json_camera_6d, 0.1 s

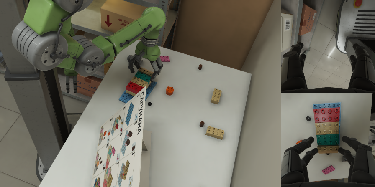R 16 -87 1258, -11 70 71, -88 -41 26, 73, tips 18 -45 147, 18 45 146, -18 37 147, -18 -38 147. L -367 -78 1668, -15 51 85, 7 86 -50, 126, tips 18 74 147, 18 -74 147, -18 -74 147, -18 74 147. Base. Camera 1815, 6 -61 -79
{"right": {"position": [0.016, -0.087, 1.258], "rotation": [-0.471, 0.592, -0.654, -0.875, -0.405, 0.263], "gripper": 0.073, "thumb": [0.018, -0.045, 0.147], "index": [0.018, 0.045, 0.146], "middle": [-0.018, 0.037, 0.147], "ring": [-0.018, -0.038, 0.147]}, "left": {"position": [-0.367, -0.078, 1.668], "rotation": [0.987, 0.014, 0.162, 0.070, 0.862, -0.502], "gripper": 0.126, "thumb": [0.018, 0.074, 0.147], "index": [0.018, -0.074, 0.147], "middle": [-0.018, -0.074, 0.147], "ring": [-0.018, 0.074, 0.147]}, "base": [0.000, 0.000, 0.000]}

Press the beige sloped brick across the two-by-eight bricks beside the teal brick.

{"right": {"position": [0.016, -0.088, 1.257], "rotation": [-0.470, 0.586, -0.660, -0.876, -0.402, 0.267], "gripper": 0.074, "thumb": [0.018, -0.045, 0.147], "index": [0.018, 0.045, 0.146], "middle": [-0.018, 0.022, 0.145], "ring": [-0.018, -0.023, 0.145]}, "left": {"position": [-0.368, -0.078, 1.668], "rotation": [0.987, 0.015, 0.163, 0.070, 0.862, -0.502], "gripper": 0.126, "thumb": [0.018, 0.074, 0.147], "index": [0.018, -0.074, 0.147], "middle": [-0.018, -0.074, 0.147], "ring": [-0.018, 0.074, 0.147]}, "base": [0.000, 0.000, 0.000]}
